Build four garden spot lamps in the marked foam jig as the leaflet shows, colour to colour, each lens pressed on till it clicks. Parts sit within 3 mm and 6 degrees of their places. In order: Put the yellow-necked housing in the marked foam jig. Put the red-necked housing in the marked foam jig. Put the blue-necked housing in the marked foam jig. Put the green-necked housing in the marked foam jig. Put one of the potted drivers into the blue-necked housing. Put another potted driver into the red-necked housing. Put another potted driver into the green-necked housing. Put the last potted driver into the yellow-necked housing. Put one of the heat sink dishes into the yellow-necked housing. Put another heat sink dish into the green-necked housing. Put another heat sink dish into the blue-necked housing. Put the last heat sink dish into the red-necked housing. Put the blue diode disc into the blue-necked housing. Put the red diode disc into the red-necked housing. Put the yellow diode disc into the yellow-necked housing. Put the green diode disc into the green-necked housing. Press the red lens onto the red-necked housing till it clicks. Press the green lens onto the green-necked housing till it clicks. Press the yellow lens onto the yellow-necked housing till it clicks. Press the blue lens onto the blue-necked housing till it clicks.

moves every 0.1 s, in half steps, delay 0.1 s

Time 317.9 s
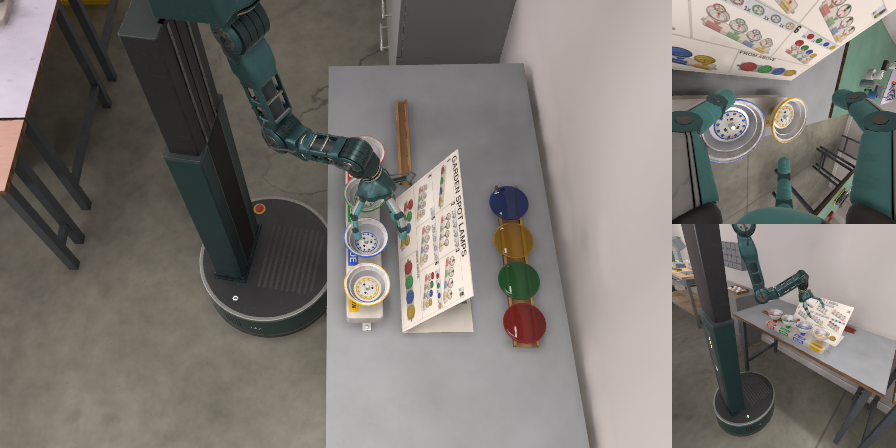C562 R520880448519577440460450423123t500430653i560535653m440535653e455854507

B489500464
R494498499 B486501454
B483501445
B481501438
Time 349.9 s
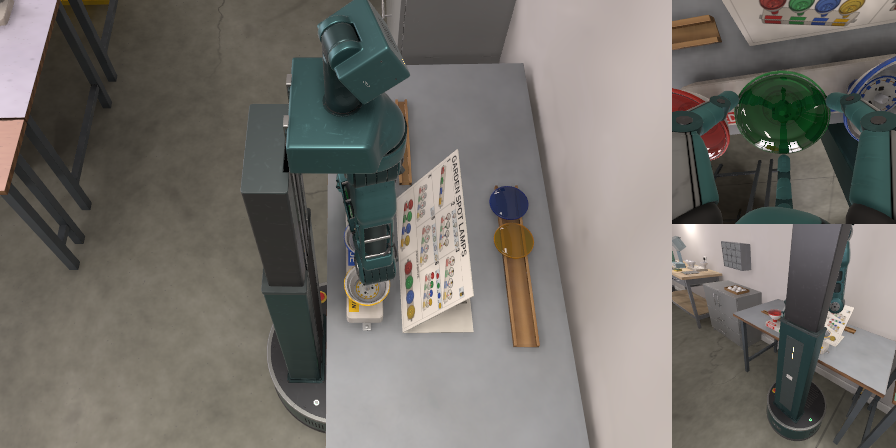C562 R509901489500600500438500421113t500433652i555532652m444532653e512855412

R500486500t500499500m498501500
hold
Rt500501500
Rt500501500
Rt500505500i497498500m502499500
Rt500510500i493496500m507496500
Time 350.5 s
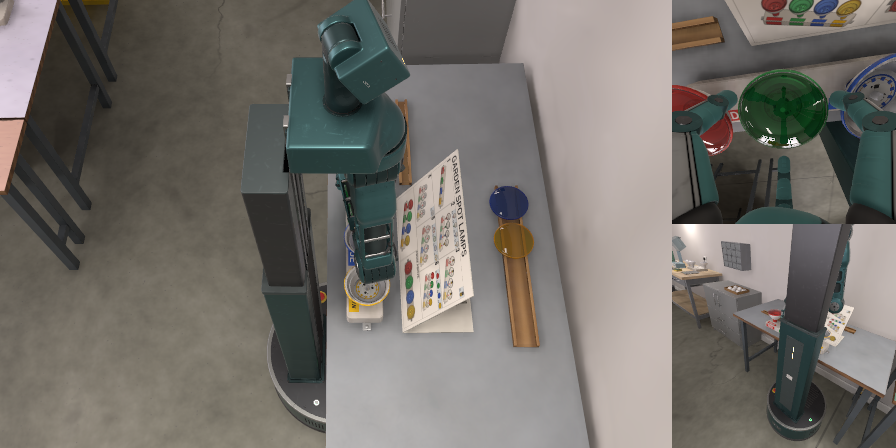C562 R509899490500600500438500421117t500432652i558533652m442533653e512855413

Rt500512500i489494500m510494500
Rt500509500i490494500m510494500
Rt500505500i495497500m504498500
Rt500504500i497498500m504498500
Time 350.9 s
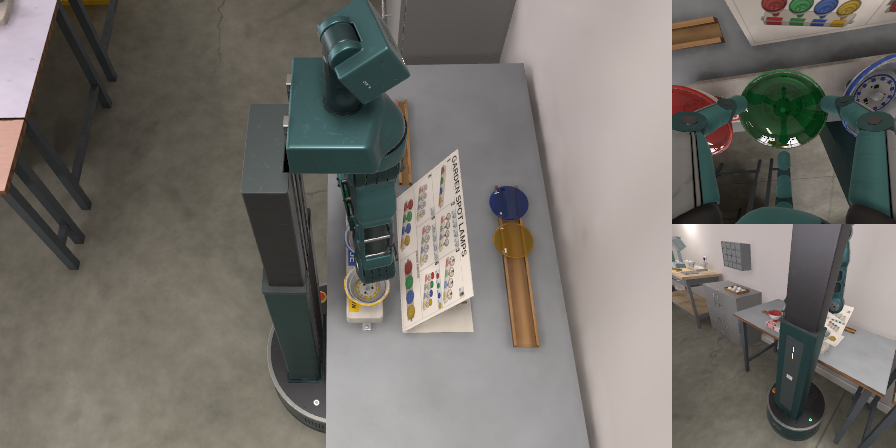C562 R509899490500600500438500421093t500445652i547527652m452528653e512855413

Rt500495500i496498500m503498500
Rt500496500i499499500m502499500
R502500501t500502500
R502508501i498499500m503499500
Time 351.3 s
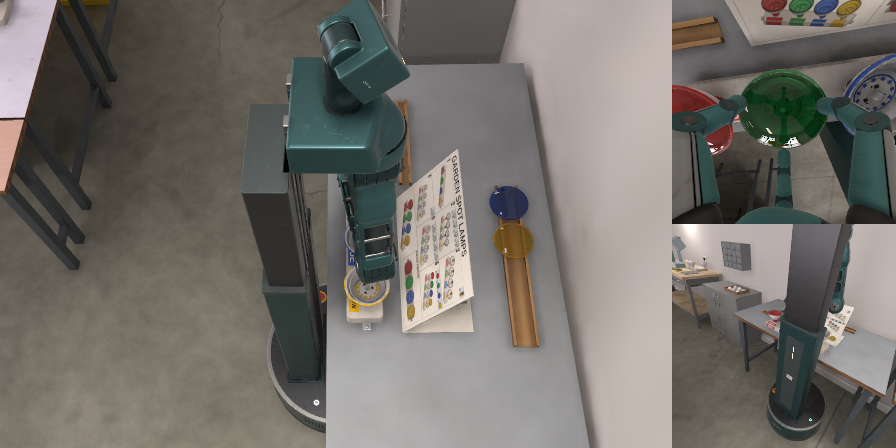C562 R509899490500600500438500421091t500442652i545526652m455526653e512855413

R503514503t500502500i501500500m500500499
R501518502t500502500m499500500
R500520500t500501500m499501500
R500524500
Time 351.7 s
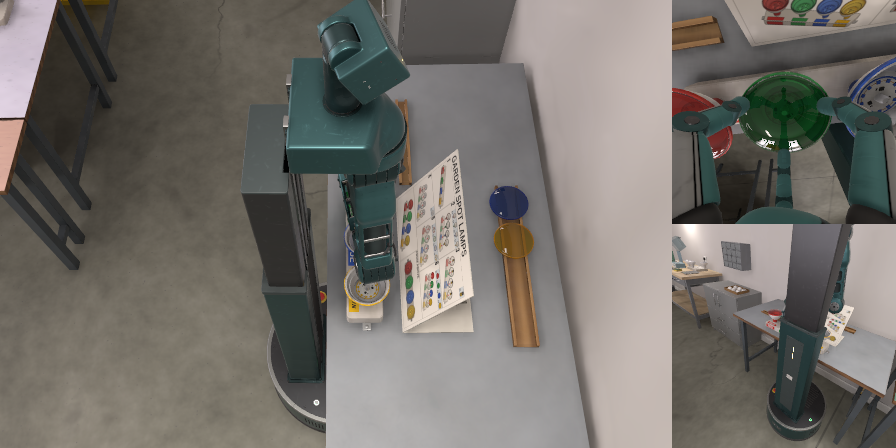C562 R509901490500600500438500421088t500447652i545526652m456526652e512855413

R502530499
R502530499t500501500m499501501
R502528499i500500502
R502518499i500500503m499501502
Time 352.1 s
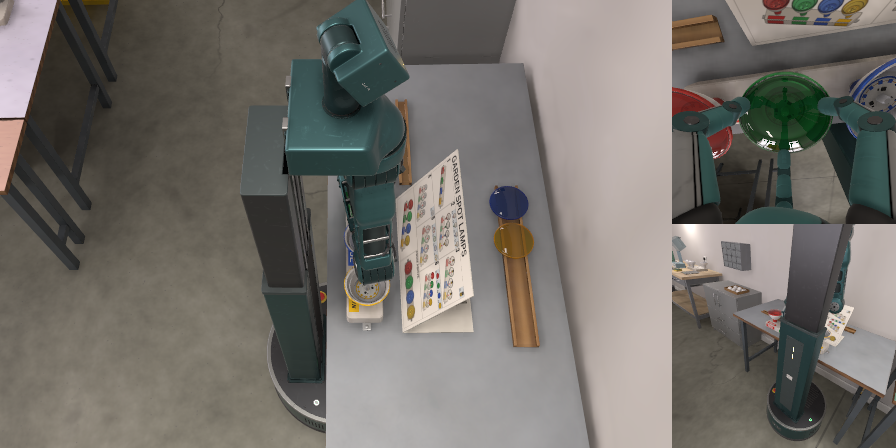C562 R509901490500600500438500421088t500447652i546526651m455526651e512855413

R502508499
R502494499t500502501m498501502
R502482499
R501482498t500500501
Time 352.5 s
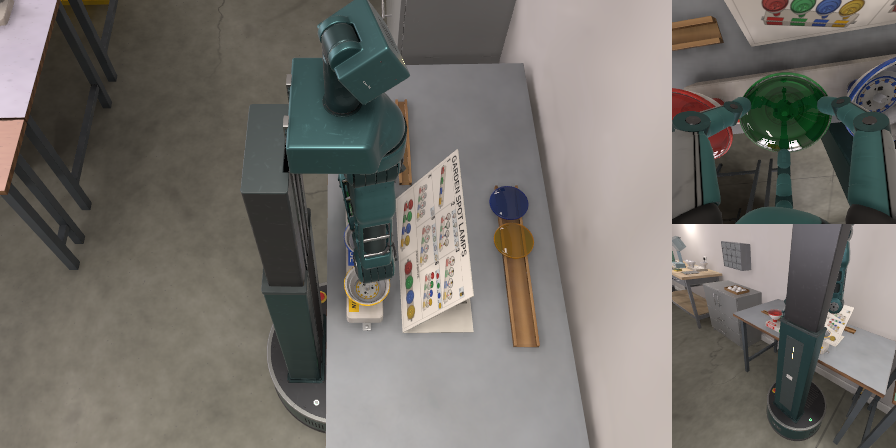C562 R509900490500600499438499421088t500448653i546526653m454527653e512855413

Rt500499499i500500499m501499499
Rt500499499
hold
R499498502t500497500i503501500m498501500
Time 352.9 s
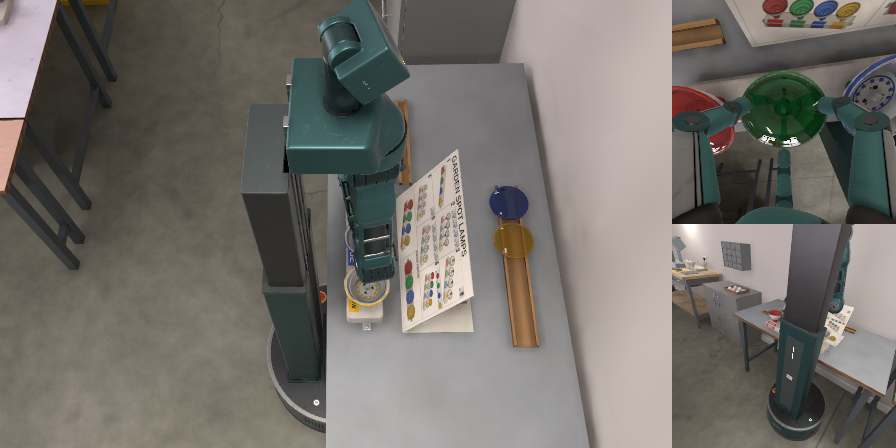C562 R509898490500600500438500421088t500448652i545526653m455526653e512855413

R499484502t500491500i507504500m492504500
R500470500t500486500i512507500m488507500
R500466500t500485500i513508500m487508500
R500470500
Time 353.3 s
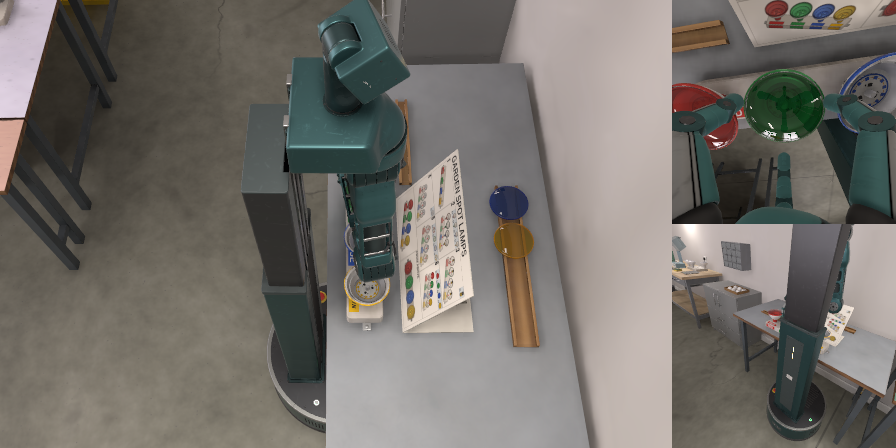C562 R509894490500600500438500421109t500437652i554531653m446531653e512855414

R500482500
hold
hold
hold
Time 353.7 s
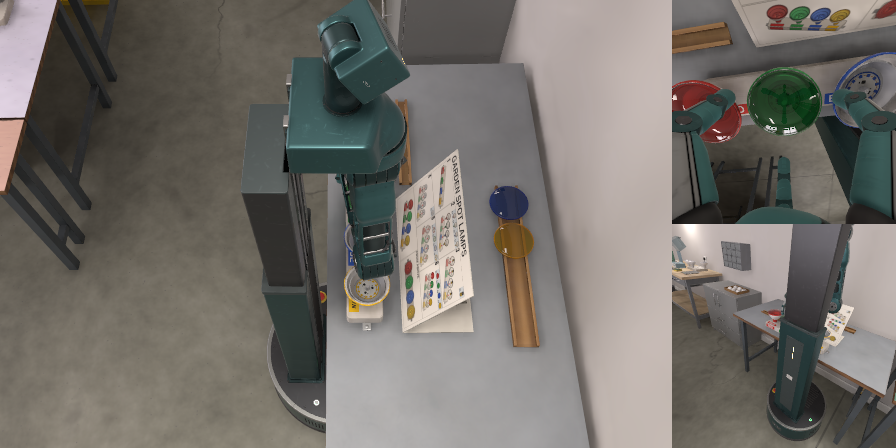C562 R509890490500600500438500421123t500430652i561535653m440535653e511856415

hold
B499500496
B496500489
B493500480
B490500472
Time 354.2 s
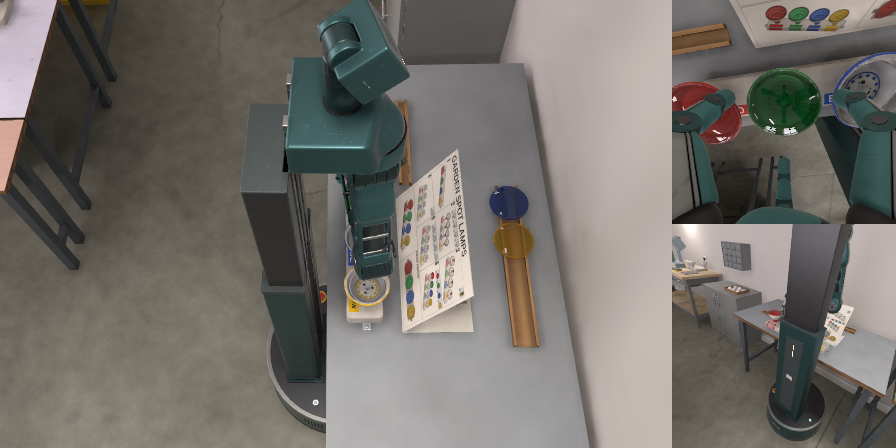C562 R510891490500600500437500422123t500430652i561535653m440535653e510856415

R498500499 B488500464
B485501456
R500500500500502500500 B483501450
B481501445
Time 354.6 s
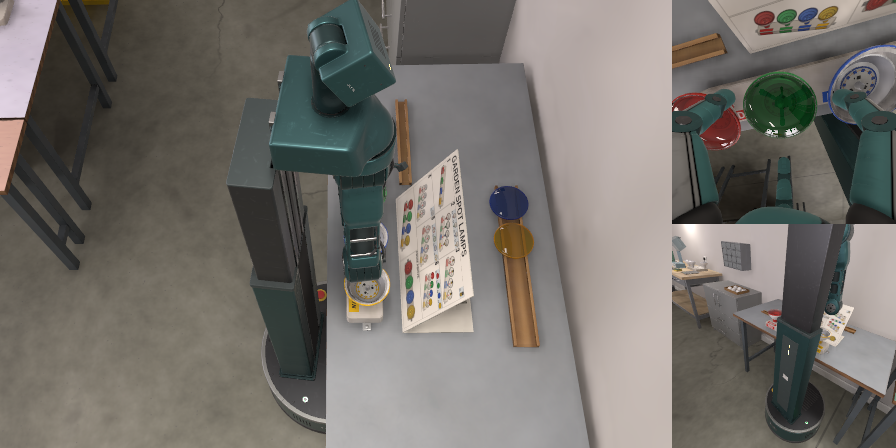C562 R511891487500600500429500429123t500430652i561535653m440535653e503856413

R500500500 B479501440
B477501433
B476502428
B475502425
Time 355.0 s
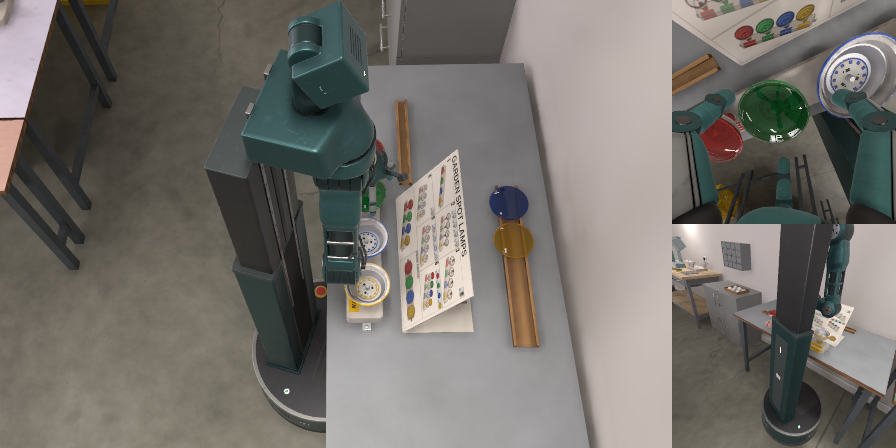C562 R512891483500600500417500444123t500430652i561535653m440535653e491856412

B473502424
B472502422
B472502419
B472502418
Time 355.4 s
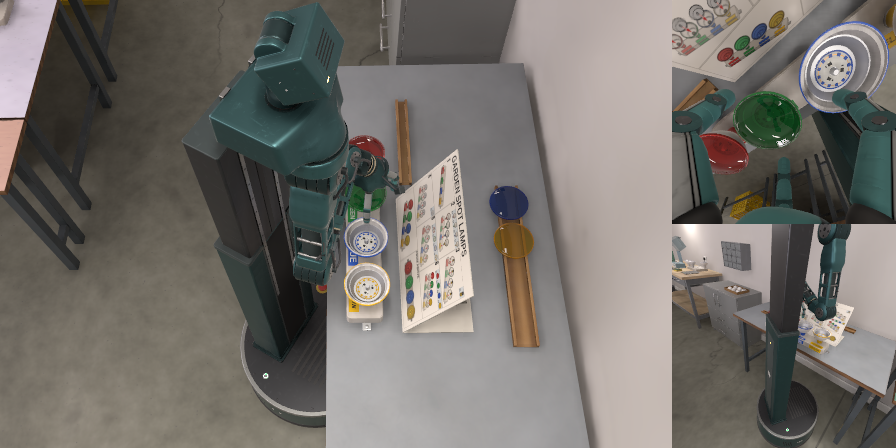C562 R512890478500600500406500465123t500430652i561535653m440535653e475856413

B472503418
B473503420
B473502424
B474502427
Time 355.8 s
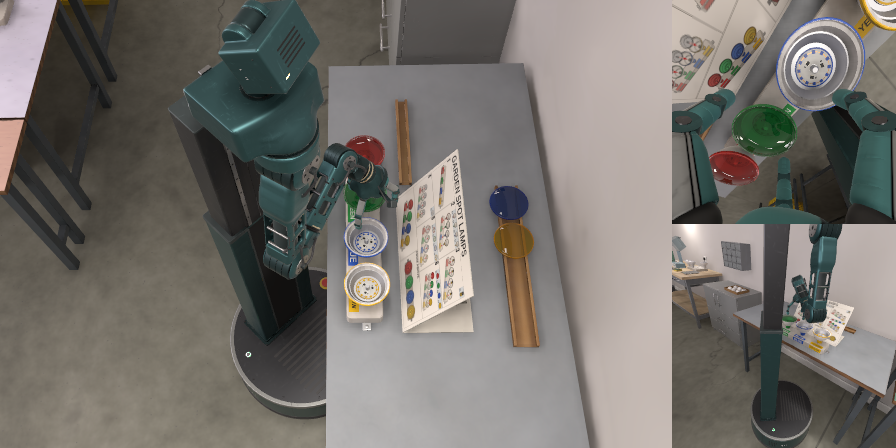C562 R510890472500600500400500490123t500430652i561535653m440535653e458856419

B475502428
B477502431
B478502437
B480502443
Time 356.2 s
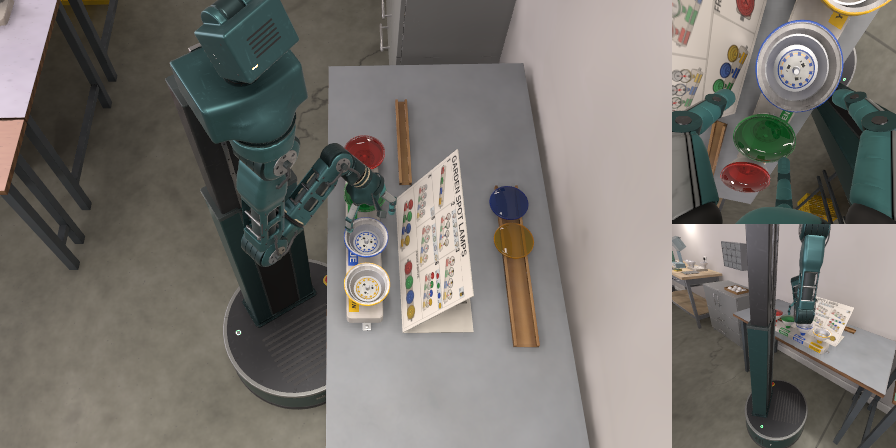C562 R508890468500600500401500512123t500430652i561535653m440535653e446856428

B482502450
B485501456
B487501462
B489501469
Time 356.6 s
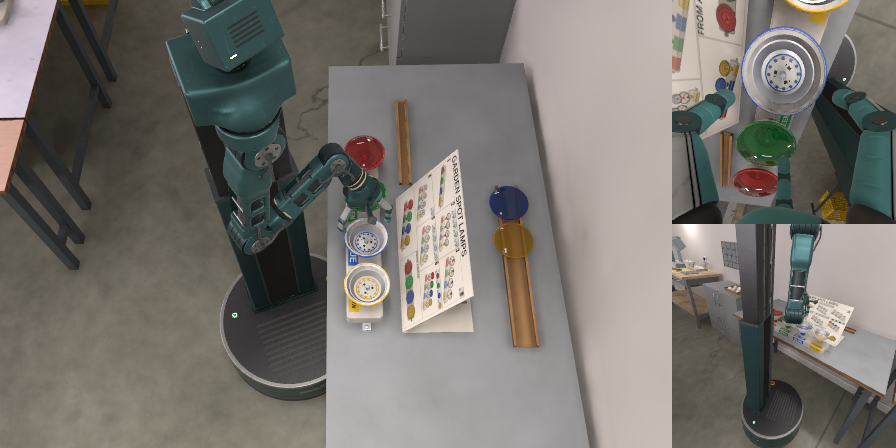C562 R506890466500600500404500528123t500430652i561535653m440535653e438856436

B492501476
B495501484
R500500500 B498501492
B496501501
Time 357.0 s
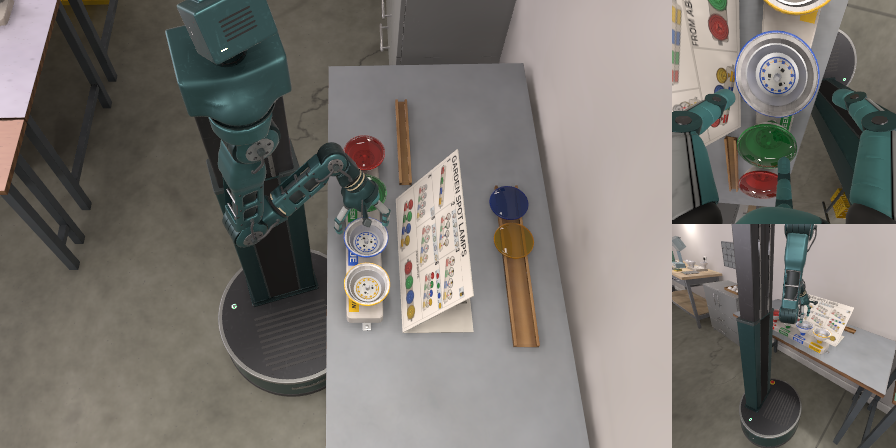C562 R505890464500600500406500535123t500430652i561535653m440535653e434856440

B489501511
R502500501500498500500 B478501524
B467500538
B457499551
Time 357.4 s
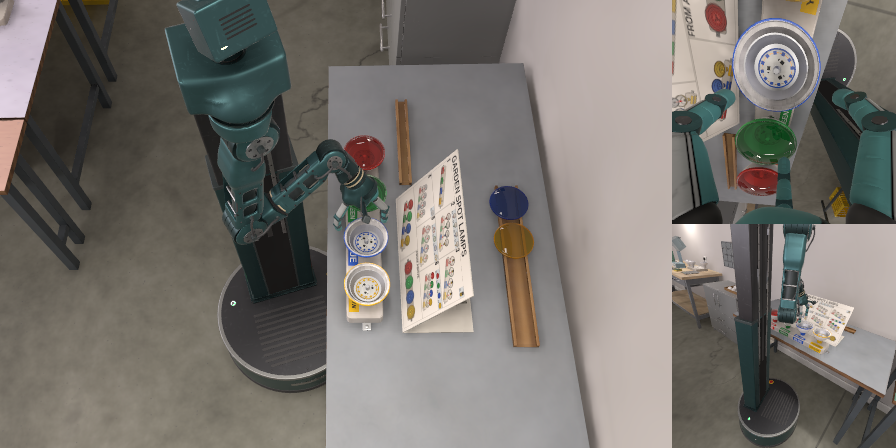C562 R504891469500600501406499533123t500430652i561535653m440535653e433856444

R497500510 B449498560
B443497567
B438496572
R497498500 B435495574
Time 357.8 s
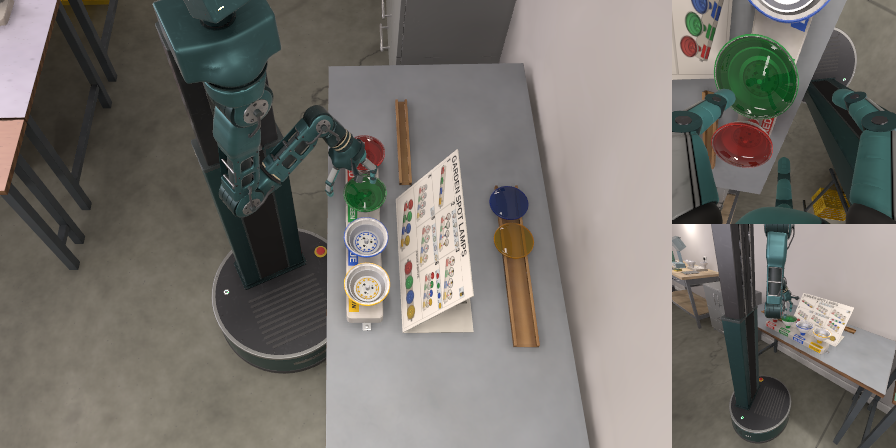C562 R495891500500600500402500518123t500430652i561535653m440535653e430856464

B434494574
B434494572
B436494568
B440495562
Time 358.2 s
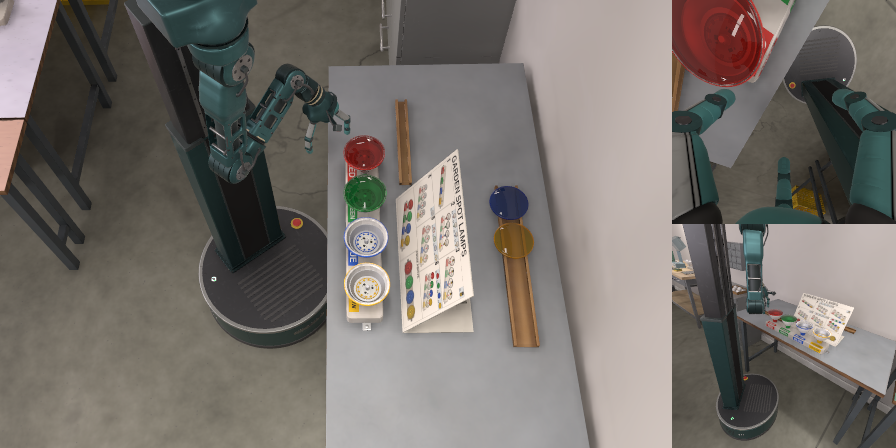C562 R476891538500600500400500496123t500430652i561535653m440535653e421856488

B446495554
B453496546
R502500495 B462497536
B472497525
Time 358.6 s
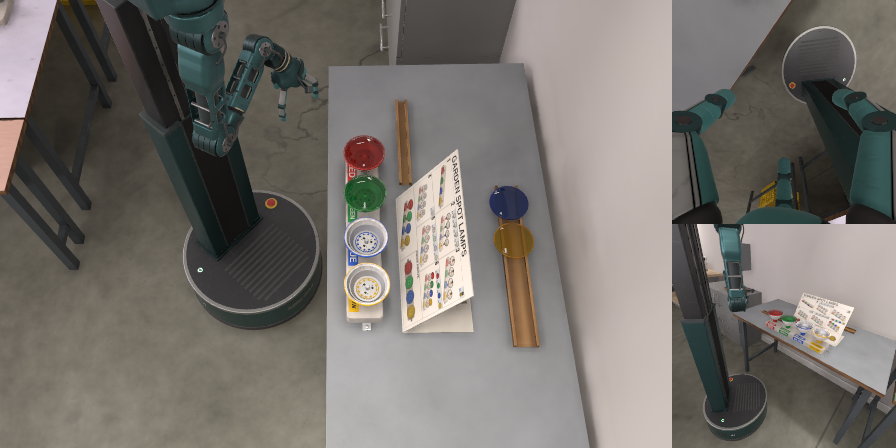C562 R454890566500600500402500479123t500430652i561535653m440535653e409856507

B483498515
B494498504
B504498504
B514498513
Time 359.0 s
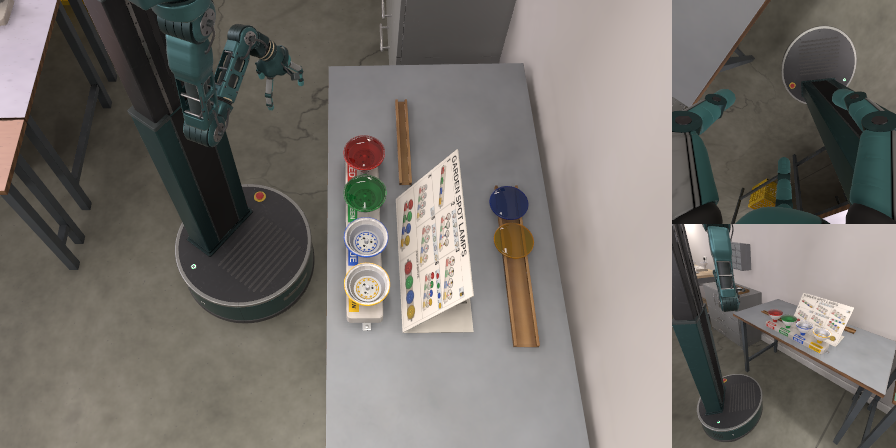C562 R446890574500600500404500474124t500430652i561535653m440535653e404856512

B524499526
B533500538
B541500546
B548501552
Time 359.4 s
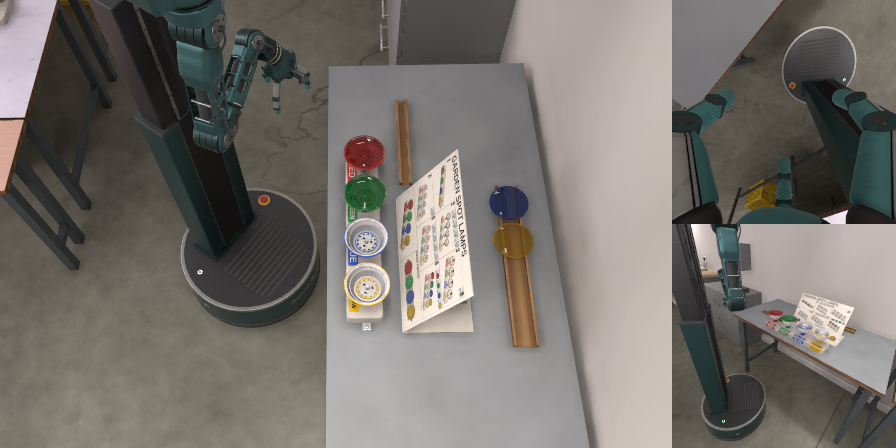C562 R452890570500600500405500469124t500430652i561535653m440535653e413856507

B554502559
B560503564
B564504566
B567505569
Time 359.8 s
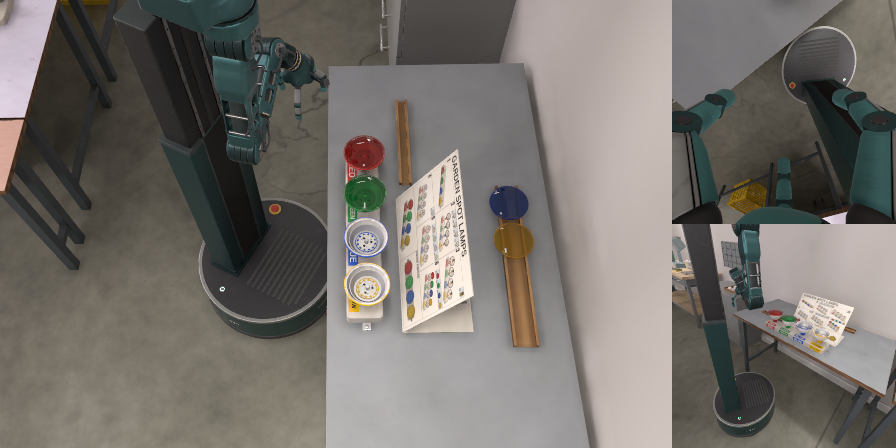C562 R466890565500600500410500456124t500430652i561535653m440535653e436856497

B568506568
B568506566
B567506562
B565505559
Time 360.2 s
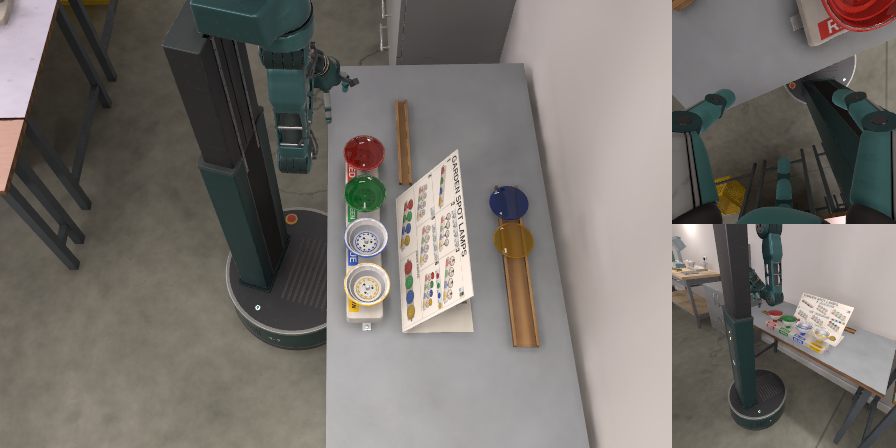C562 R484890561500600500421500439124t500430652i561535653m440535653e468856489

B560505553
B555505548
B548504541
B540503531
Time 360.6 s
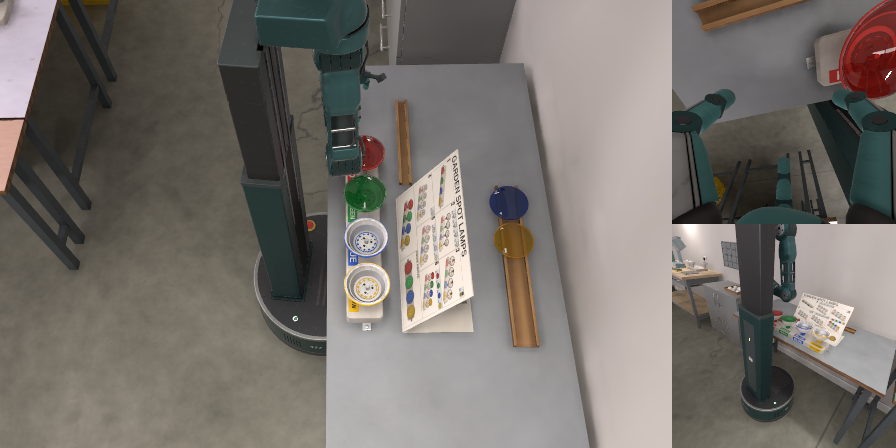C562 R501891562499600500433500426124t500430652i561535653m440535653e497856487

B532503524
B523502517
R496500499 B513502508
hold
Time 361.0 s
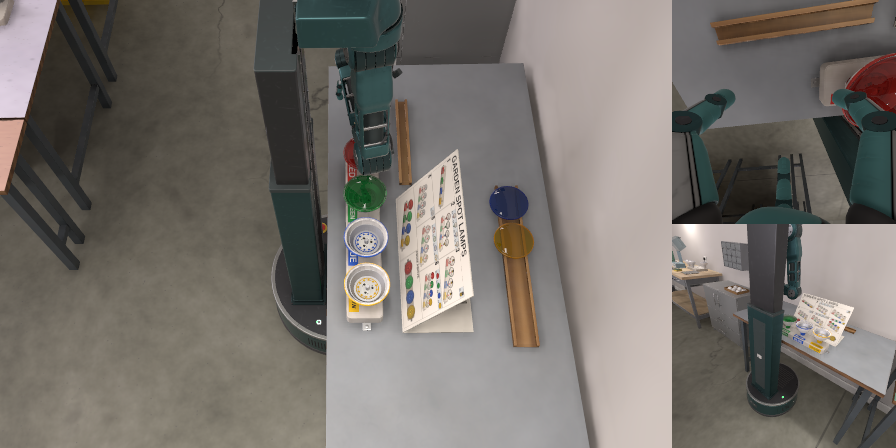C562 R511891563499600500439500420124t500430652i561535653m440535653e514856488

hold
hold
hold
hold
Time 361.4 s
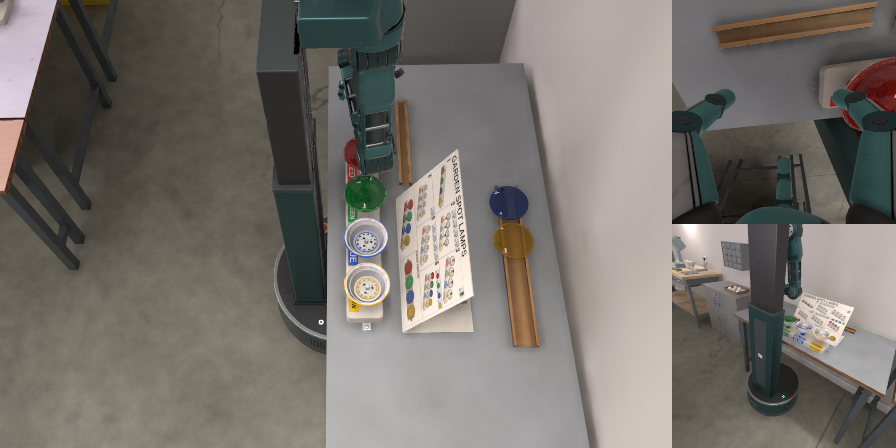C562 R511891563500600500439500421124t500430652i561535653m440535653e515856488

hold
hold
hold
R521504488496512501500 B500500500
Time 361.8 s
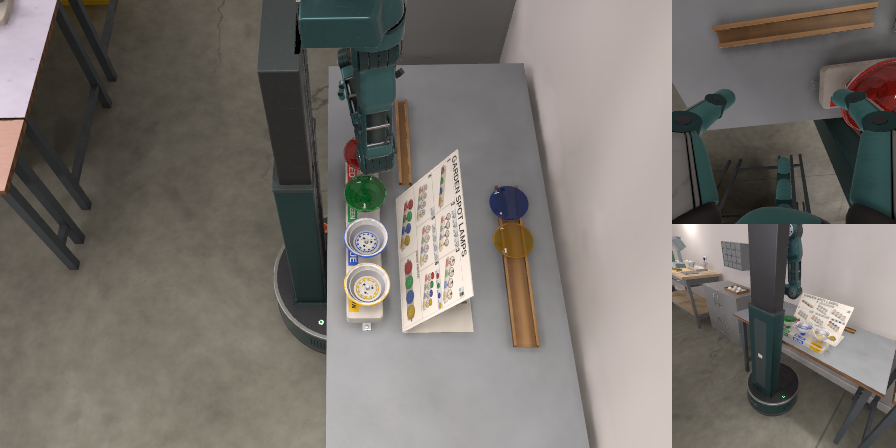C562 R512891563500600500440500420124t500430652i561535653m440535653e515856488

R550508474489528501500
R580512461485542499500
R598516450483552501500
R607516444481556500500
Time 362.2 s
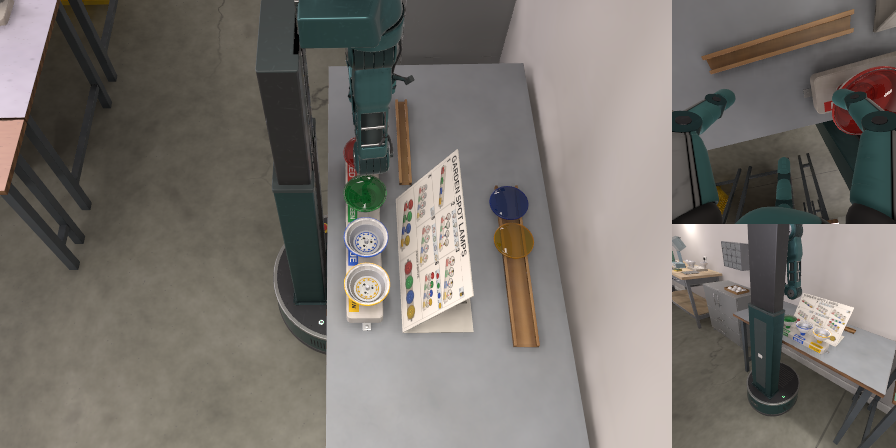C562 R521892558498600493426494433124t500430652i561535653m440535653e512855487

R607516442479558500500
R610516441480560498500
R610516441480560498500
R611516437479558500500
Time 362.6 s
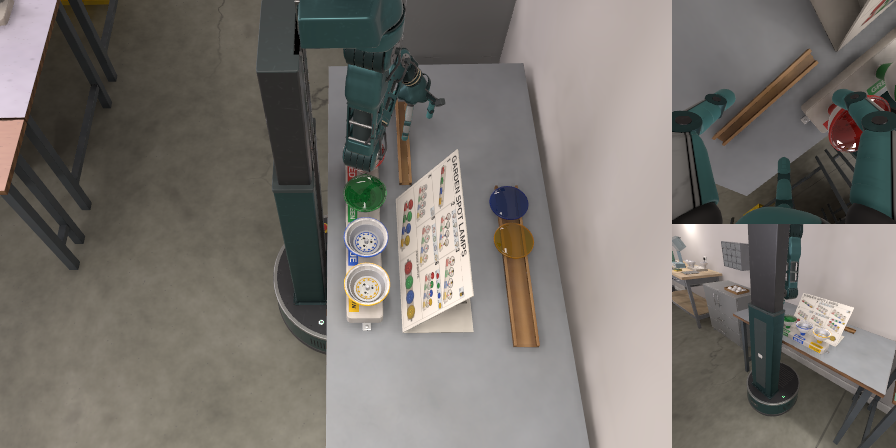C562 R545896544491598481405486473124t500430652i561535653m440535653e507856493

R613516436481558500500
R612514433482560498500
R611512431480560498500
R610512428482558498500
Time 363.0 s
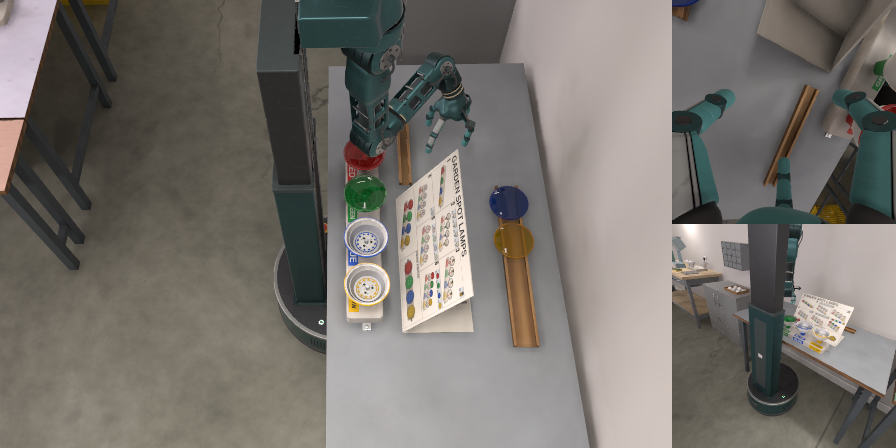C562 R568899530479594475403484520124t500430652i561535653m440535653e514857506

R608512426484558499500
R607512423484558497500
R604514418487558496500
R596516411490560492500
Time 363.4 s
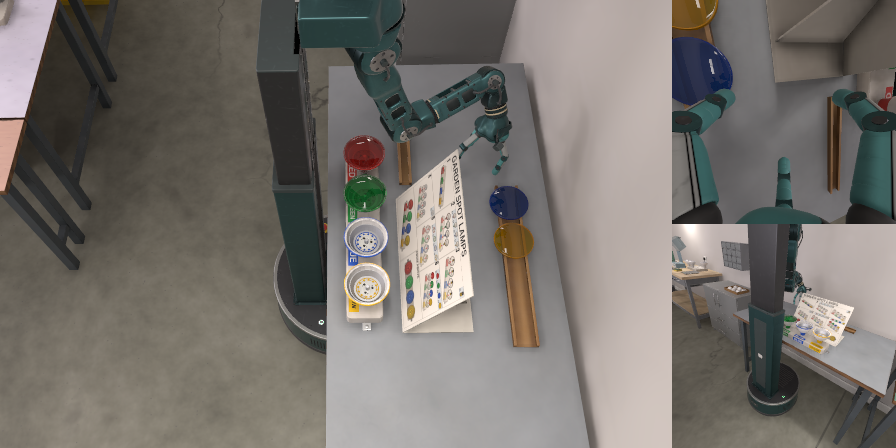C562 R591902514467591475422488562124t500430652i561535653m440535653e536853513

R588518404492560487500
R573522398494558481500
R558526393497556476500
R542532390500554468500
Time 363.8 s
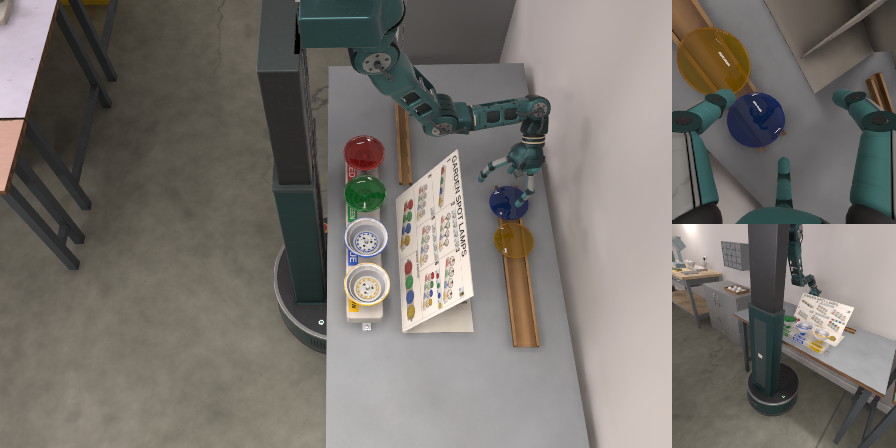C562 R609907493465593486457497590124t500430652i561535653m440535653e557843509

R526536393501550465500
R513538408502546461500
R506538424502542463500
R501534452500530473500
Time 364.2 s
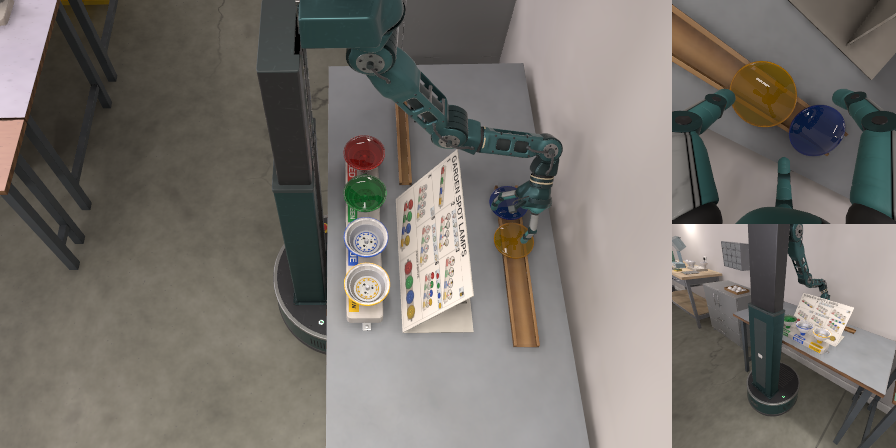C562 R616915471486599498495501600124t500430652i561535653m440535653e560841497

R499530477501516484500
R501518492501506492500
R501506498499502497500
hold
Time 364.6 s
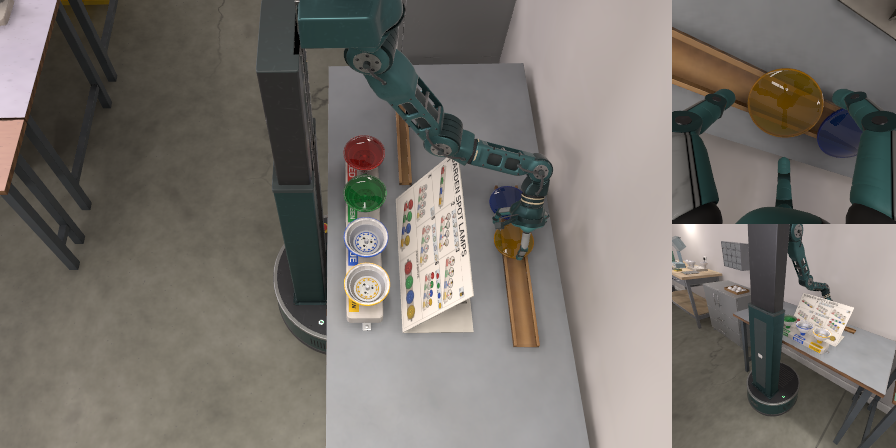C562 R617921464500600501510499599124t500430652i561535653m440535653e557843494

hold
R496508501500508500500
R493518502500514500500
R495530503500514500500
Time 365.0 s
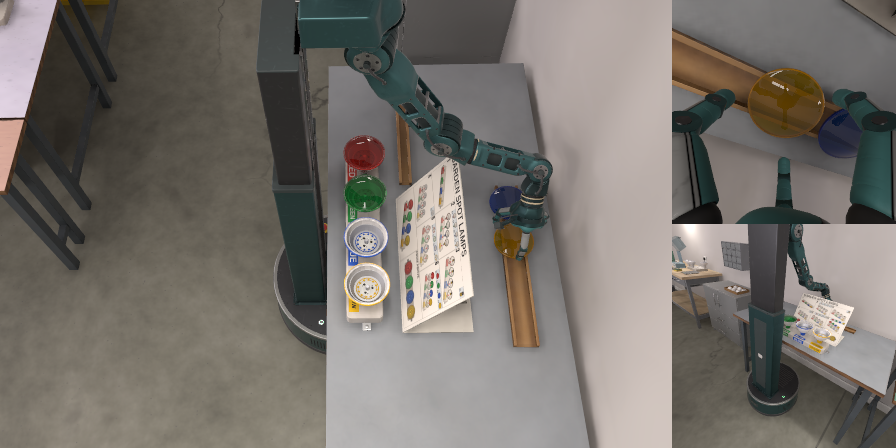C562 R617922464500600500513500599124t500430652i561535653m440535653e558843494

R497538501500510500500
R497534501
R500524500
R500512500
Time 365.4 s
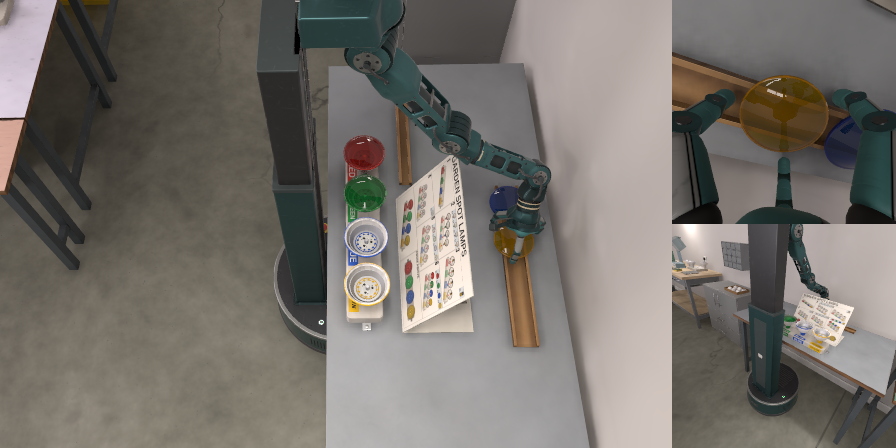C562 R616929464500600500520500598124t500430652i561535653m440535653e562839493

hold
hold
hold
Rt500507500i497498500m504498500
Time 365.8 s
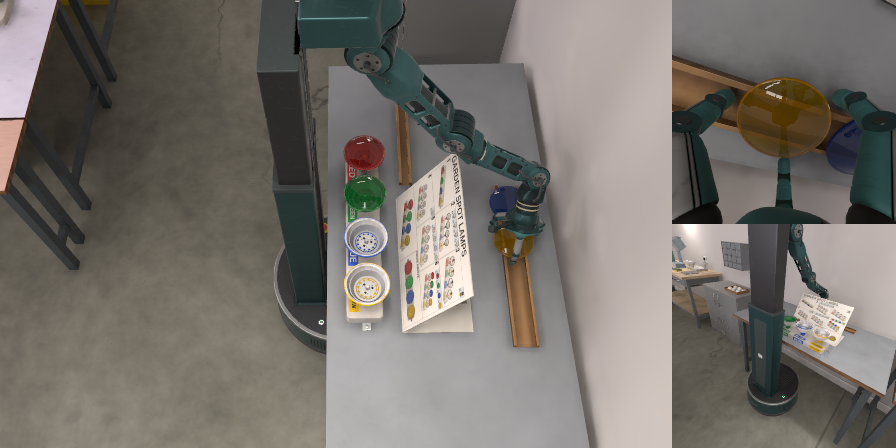C562 R615930464500600500520500598124t500430652i561535653m440535653e564838493

hold
Rt500505500i497498500m504498500
Ri497498500m504498500
Ri496498500m504498500
Rt500501500m504498500
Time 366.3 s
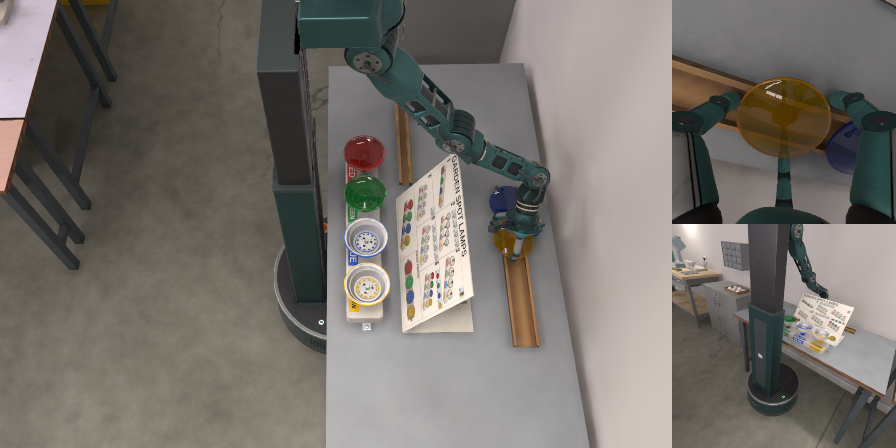C562 R616930464500600500520500598113t500436652i557533653m444532653e564838493

Rt500503500i496498500m504498500
Ri496498500m504498500
Rt500499500i499500500m501499500
Rt500503500i495497500m506497500
Rt500507500i491495500m510494500
Rt500510500i488493500m513493500
R501488498
